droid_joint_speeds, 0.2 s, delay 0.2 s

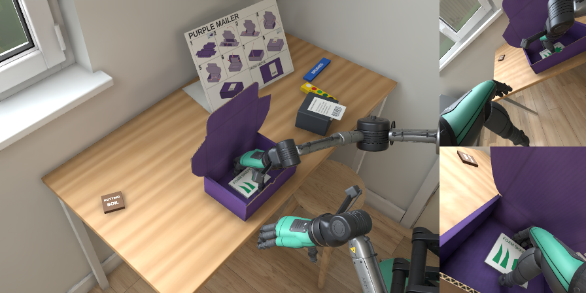R joints 93 3 -62 68 25 -94 68, 703 19 18, 2 -1 -100, 95 -32 2, 83, tips 15 -1 125, 21 98 127, 3 96 125, -13 95 121, -28 95 107. L joints 86 75 -36 125 78 -89 38, 517 270 154, 0 0 -100, -99 11 0, 96, tips 15 12 123, 21 -106 124, 4 -106 125, -12 -106 121, -28 -104 102. Torso joints 82. Base. Camera 478 784 1014, 27 -63 -73, -92 -39 0

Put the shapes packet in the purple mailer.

[0.02, 0.01, 0.02, 0.03, 0.01, -0.04, -0.01, 0.00, 0.000, -0.007, -0.006, 0.000, 0.000, 0.000, 0.000, 0.000, 0.000, 0.000, 0.006, 0.001, 0.000, 0.000, 0.000, 0.00, 0.00, 0.00, 0.00, 0.00, 0.00, 0.00, 0.00, 0.000, 0.000, 0.000, 0.000, 0.000, 0.000, 0.000, 0.000, 0.000, 0.000, 0.000, 0.000, 0.000, 0.000, 0.000, 0.000, 0.000, 0.000, 0.00]
